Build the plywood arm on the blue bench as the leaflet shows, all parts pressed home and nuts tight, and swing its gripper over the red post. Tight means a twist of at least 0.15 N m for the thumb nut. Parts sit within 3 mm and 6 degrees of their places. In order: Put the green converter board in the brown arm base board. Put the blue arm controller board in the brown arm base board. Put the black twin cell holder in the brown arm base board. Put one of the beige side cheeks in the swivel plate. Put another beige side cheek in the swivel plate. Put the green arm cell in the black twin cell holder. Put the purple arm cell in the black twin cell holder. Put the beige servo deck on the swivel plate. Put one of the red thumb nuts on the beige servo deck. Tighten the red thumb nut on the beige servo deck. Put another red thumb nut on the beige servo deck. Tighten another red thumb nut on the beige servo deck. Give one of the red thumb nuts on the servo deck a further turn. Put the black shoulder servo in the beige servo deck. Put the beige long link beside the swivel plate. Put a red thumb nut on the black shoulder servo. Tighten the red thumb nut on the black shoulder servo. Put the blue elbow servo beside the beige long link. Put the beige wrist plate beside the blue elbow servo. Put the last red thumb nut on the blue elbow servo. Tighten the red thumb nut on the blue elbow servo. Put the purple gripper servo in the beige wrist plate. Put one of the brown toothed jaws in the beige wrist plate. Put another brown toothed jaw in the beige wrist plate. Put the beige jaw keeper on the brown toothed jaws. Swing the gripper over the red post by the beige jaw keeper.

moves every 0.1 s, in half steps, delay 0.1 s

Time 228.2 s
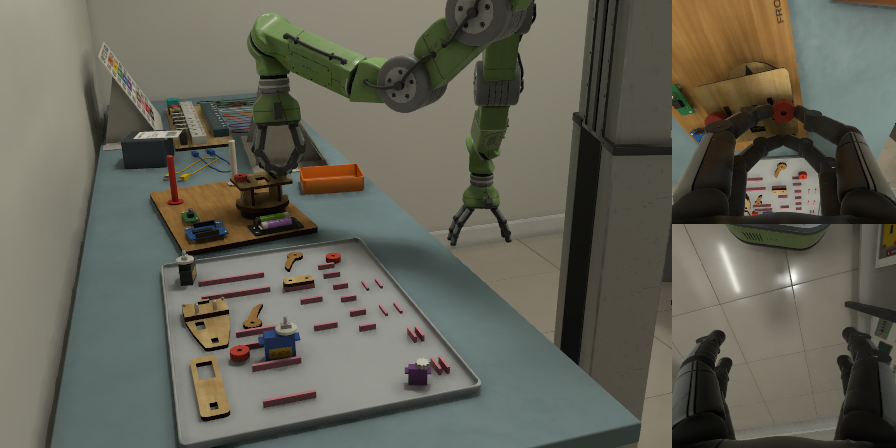C521 R593677680500600500400500495126t518426647i518574647m482574647r482426647e586564622 L470596581502599490599500515019t518516646i518482646m482494642r482505642e533549546

L495498498500548500500t500486495m500507497r500493497
L490498498500578500500t500487495i500520492m500506497r500494497
L488498501500602500500i500519493m500505498r500495498
L487498505500614500500t500488495i500518493
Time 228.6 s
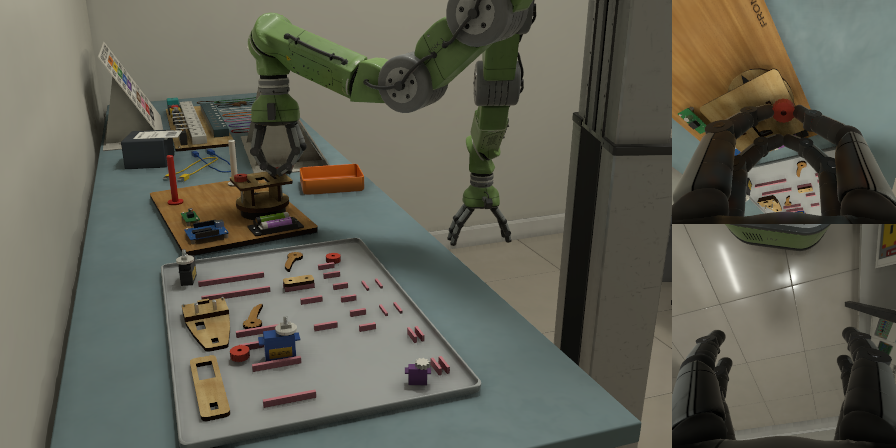C521 R593677680500600500400500495126t518426647i518574647m482574647r482426647e586564622 L469596581499599490598500482018t518516646i518482646m482494642r482506642e533549546

L488498508500616500500t500489496i500517494m500504499r500496499
L491498509500616500500m500503499
L494498513500616500500i500516495r500497499
L496498514500616500500t500490496i500515495m500503499
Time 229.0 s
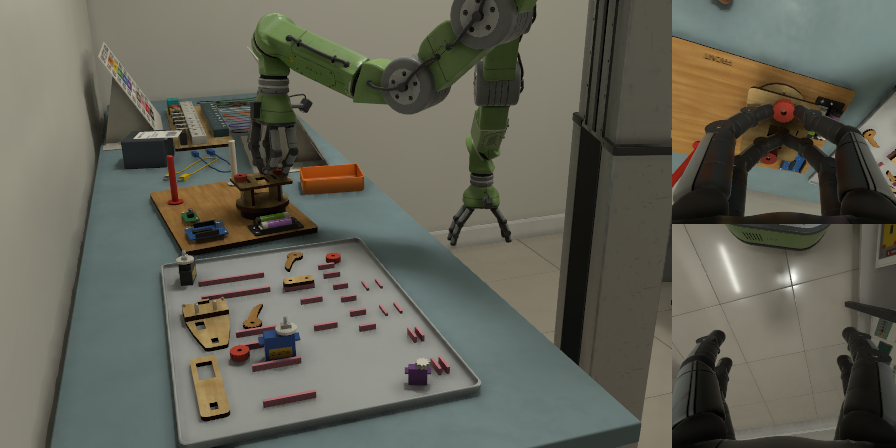C521 R593677680500600500400500495126t518426647i518574647m482574647r482426647e586564622 L466596583491599494552499414019t519516647i518482646m482493643r482506643e534550545

L501500513501616498500i500514495m500502499r500498499
L504500515501616498500t500491497m500501500r500499500
L507500514500616500500i500512496m500500499r500500499
L512498512500616500500m500499500
